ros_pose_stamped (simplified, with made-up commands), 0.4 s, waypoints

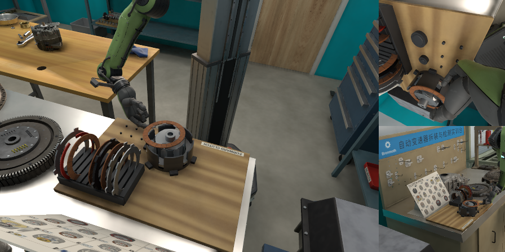R 38 -474 98, 97 18 15, 14 3 -99, 39, tips 16 9 124, 15 82 126, 6 43 74, -10 40 66. Base. Camera 606 -745 617, -58 48 -66, 59 81 7
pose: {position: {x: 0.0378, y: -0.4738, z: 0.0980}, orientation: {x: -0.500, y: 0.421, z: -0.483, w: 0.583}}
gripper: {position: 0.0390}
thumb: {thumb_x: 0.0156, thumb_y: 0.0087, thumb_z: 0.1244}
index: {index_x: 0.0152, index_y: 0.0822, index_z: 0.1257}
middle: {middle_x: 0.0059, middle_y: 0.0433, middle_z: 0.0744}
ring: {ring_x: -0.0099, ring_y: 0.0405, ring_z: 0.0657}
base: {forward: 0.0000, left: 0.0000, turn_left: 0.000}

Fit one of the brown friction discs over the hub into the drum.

pose: {position: {x: 0.0542, y: -0.4668, z: 0.0855}, orientation: {x: -0.473, y: 0.425, z: -0.505, w: 0.584}}
gripper: {position: 0.0152}
thumb: {thumb_x: 0.0156, thumb_y: 0.0257, thumb_z: 0.1245}
index: {index_x: 0.0152, index_y: 0.0666, index_z: 0.1257}
middle: {middle_x: 0.0059, middle_y: 0.0433, middle_z: 0.0743}
ring: {ring_x: -0.0097, ring_y: 0.0413, ring_z: 0.0650}
